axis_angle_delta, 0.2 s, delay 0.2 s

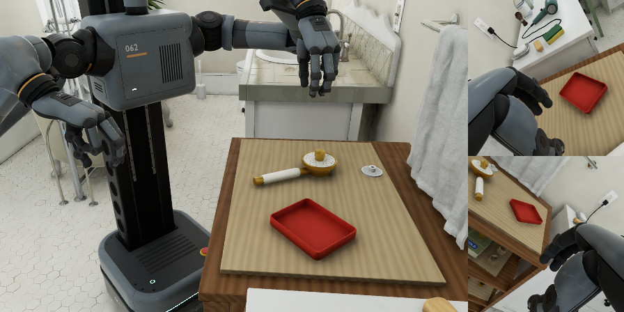R 466 -310 174, 17 6 -98, 79 59 18, 46, tips 17 16 124, 26 78 125, 6 78 124, -13 40 67. L 596 107 256, 0 1 -100, -90 43 0, 46, tips 17 -16 124, 26 -78 125, 6 -78 124, -13 -40 67. Camera 1071 -498 490, -68 56 -47, 64 77 -1

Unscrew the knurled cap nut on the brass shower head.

right position: 1.2 5.2 0.4; rotation: 0.03 -0.27 0.96 17.7; gripper: 4.4; thumb: 0.0 0.1 0.0; index: 0.0 -0.1 0.0; middle: 0.0 -0.1 0.0; ring: 0.0 0.0 0.0
left position: -0.2 1.0 0.4; rotation: -0.02 0.02 -1.00 13.2; gripper: 4.4; thumb: 0.0 0.0 0.0; index: 0.0 0.1 0.0; middle: 0.0 0.1 0.0; ring: 0.0 0.0 0.0
